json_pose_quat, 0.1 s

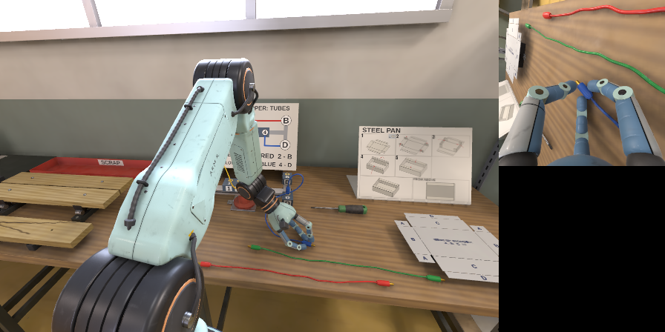R 401 -246 20, -20 -71 -67, 18 65 -74, 21, tips 0 -18 146, 16 9 147, -17 9 147. Base. Camera -146 -158 578, 87 14 -47, 14 -99 -3
{"arm": {"position": [0.401, -0.246, 0.020], "rotation": [0.054, -0.123, -0.906, 0.401], "gripper": 0.021, "thumb": [0.000, -0.018, 0.146], "index": [0.016, 0.009, 0.147], "middle": [-0.017, 0.009, 0.147]}, "base": [0.000, 0.000, 0.000]}

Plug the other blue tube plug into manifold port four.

{"arm": {"position": [0.401, -0.245, 0.016], "gripper": 0.013, "thumb": [0.000, -0.016, 0.147], "index": [0.012, 0.007, 0.146], "middle": [-0.012, 0.007, 0.146]}}
